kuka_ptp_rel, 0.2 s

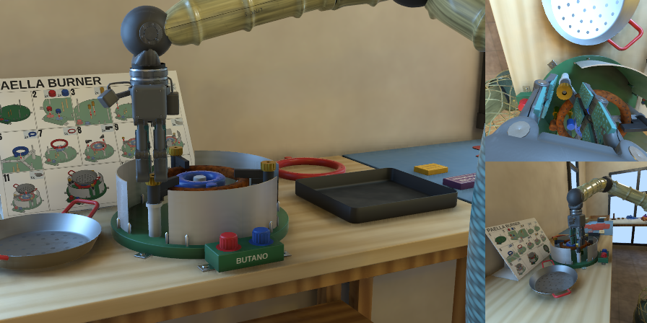R joints 118 1 69 81 121 76 10, 719 236 123, 0 0 -100, 87 -49 0, 42. Torso joints 534. Base. Camera -290 748 406, 80 -55 -24, -57 -82 0

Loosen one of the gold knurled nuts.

PTP_REL {A1 -0.31, A2 -0.03, A3 -0.20, A4 0.03, A5 -0.23, A6 -0.29, A7 0.01}
